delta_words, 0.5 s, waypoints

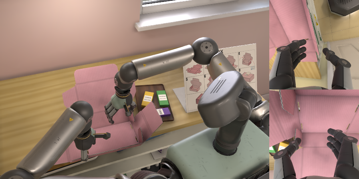R -32 947 889, -7 99 13, -92 -1 -40, 76, tips 0 -48 145, 23 46 147, 0 46 147, -23 46 147. L -158 942 693, -1 97 25, -1 25 -97, 47, tips 0 34 145, 23 -31 147, 0 -31 147, -23 -31 147. Base. Camera 1920, 2 67 75, 100 -3 0

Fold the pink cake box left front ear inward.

R down 85 tipleft 3 open 1t500500500i500500500m500500500r500500500 L down 25 near 10 tipaway 3 ccw 12 tipright 2 close 1t500499500i500499500m500500500r500500500 B500500500
